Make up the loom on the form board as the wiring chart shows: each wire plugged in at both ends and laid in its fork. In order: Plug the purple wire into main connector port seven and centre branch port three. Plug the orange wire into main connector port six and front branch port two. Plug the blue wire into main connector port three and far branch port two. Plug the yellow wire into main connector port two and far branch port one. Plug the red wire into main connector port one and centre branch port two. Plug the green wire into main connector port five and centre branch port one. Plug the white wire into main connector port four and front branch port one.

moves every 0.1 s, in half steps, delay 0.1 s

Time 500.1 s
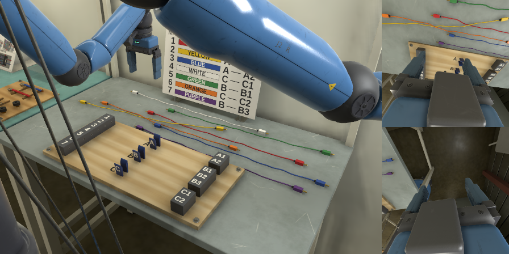C532 R641622397500600500584500446094e564565376 L464622527500600500584500446094e426588461

hold
B502502500
B506506500
B511511500
B516516500
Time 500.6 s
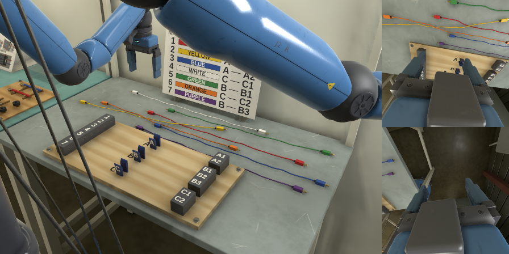C532 R641622398500600500584500446094e563565378 L464621528500600500584500446094e426588463

B521521500
B525524501
B528527501
B529528500
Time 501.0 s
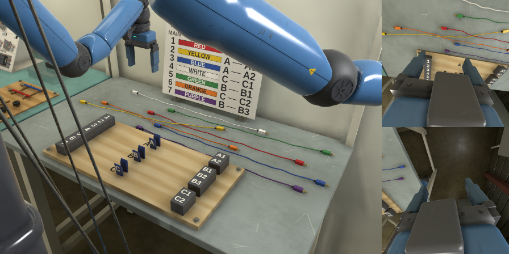C532 R637622415500600500584500446094e560565395 L460622545500600500584500446094e422588479

B529528500
B528527500
B526525500
B522522500
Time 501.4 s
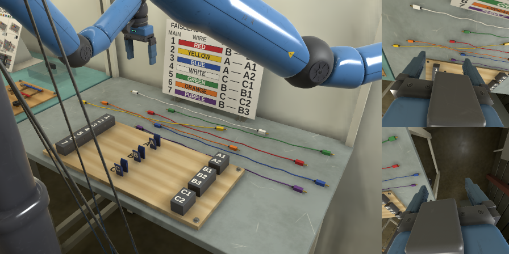C532 R634622432500600500584500446094e557565412 L457622562500600500584500446094e419588496

B518518500
B514514500
B509509500
R501500494 L501496494
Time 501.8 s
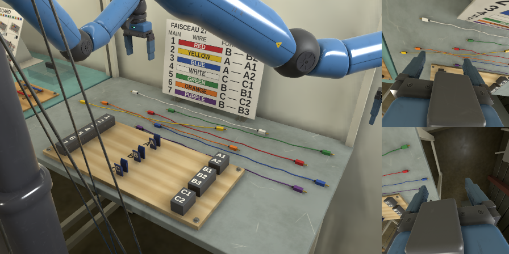C532 R632622442500600500584500446094e555565421 L455622572500600500584500446094e417588505

hold
hold
hold
hold
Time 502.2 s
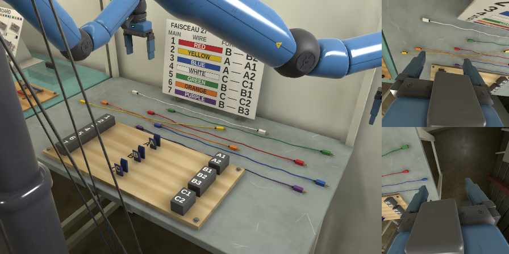C532 R632622440500600500584500446094e555565420 L455622570500600500584500446094e417588505

hold
E500497
E500482
E500461
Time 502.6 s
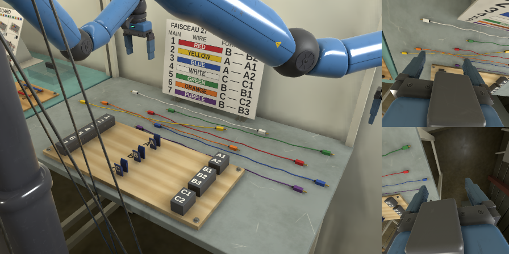C532 R632622441500600500584500446094e555565421 L455622571500600500584500446094e417588505

E500449
E500457
hold
hold
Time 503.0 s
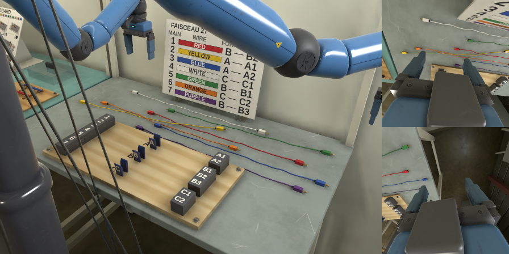C532 R632622441500600500584500446094e555565421 L455622571500600500584500446094e417588505

hold
hold
hold
hold
R489506498500510500460 L500504488505490497460
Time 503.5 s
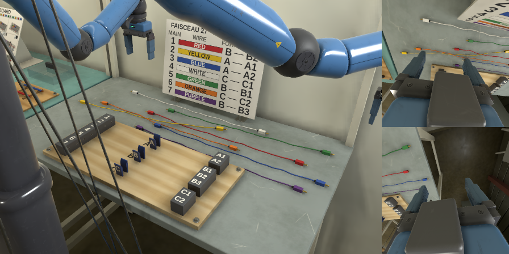C532 R632622441500600500584500446094e555565421 L455622571500600500584500446094e417588505

R477512498500522500460 L500512478508478495460
R461520499500536500460 L499522465507466496460
R450526496500548500460 L500528455503454498500
R445532495500554500460 L498532449502448499460
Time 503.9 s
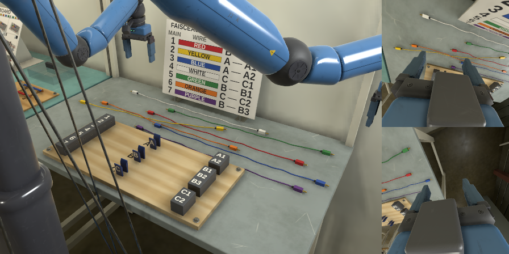C532 R628625441500600500574500433074e550571420 L455625566502600504592500460086e415592499

R443534496500556500460 L499532446500446500460
R441536497500556500500 L500534445498446501463
R443534496500556500500 L500534448497444499500
R444534498501556502500 L500534448497444499500
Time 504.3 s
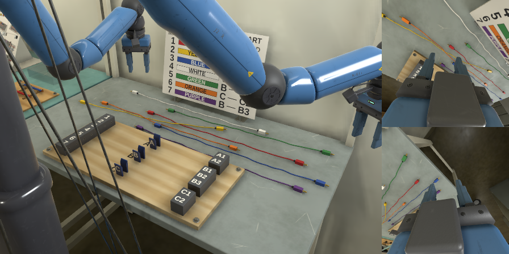C532 R613634440501600500535500406036e535586417 L455633553500600505600500505036e410598487

R441536497501556502500 L500534445497446499500
R440540496500556500500 L499540443497446499500
R438544497500556500500 L498546442497444499500
R436554496500556500500 L499554439496444498500
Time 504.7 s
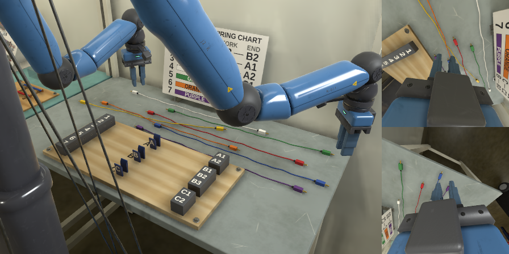C532 R602641439500600500497500400020e526592415 L455640543499600503591500541020e407601480

R436560496500554500500 L501560438498446497500
R440560496501548502500 L499560443499454498500
R448556497501540502500 L499556451499462498500
R463542498500528500500 L499542465499472498500
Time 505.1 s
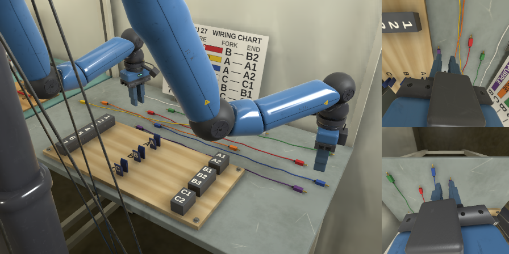C532 R588653438500600500458500409020e513598412 L455653529499600501568500573020e401603471

R476524499500518500500 L499524479499482498500
R488512500 L501510490499492498500
R498504501500502500500 L501504497
hold
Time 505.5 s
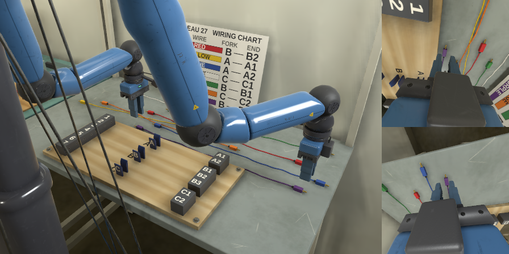C532 R582660438500600500445500417020e507600411 L455660524500600500556500583020e399604467

hold
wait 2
R499498498
hold
hold
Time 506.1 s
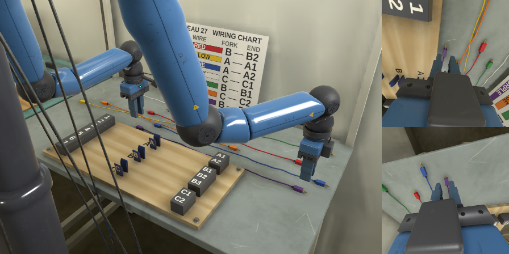C532 R582660438500600500444500417020e507600411 L455660524500600500556500583020e399604467

hold
R492514503 L505514497
R484530508 L510530494500498500500
R480542510 L513542494
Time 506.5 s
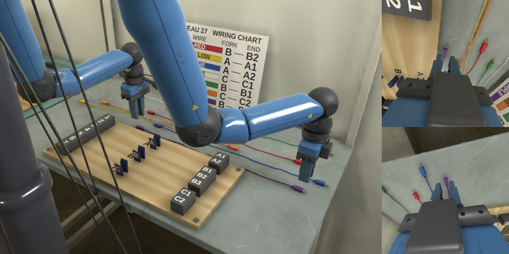C532 R581662438500600500444500417020e507601411 L456662523500600500556500583020e399604467

R480546510 L511546495
R487540506 L505538497
R497528502 L502526499
R500516500 L500516500
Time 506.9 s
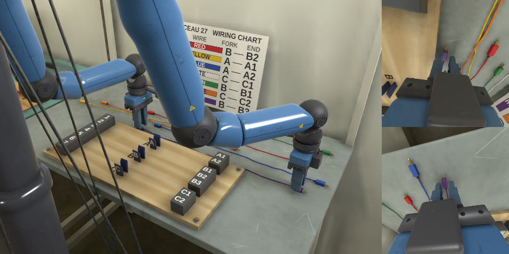C532 R578671440500600500444500417020e504601411 L457671523500600500555500583020e400604468

R500506500 L500508500
hold
R500500500
R500500500500500500480 L500500500500500500480
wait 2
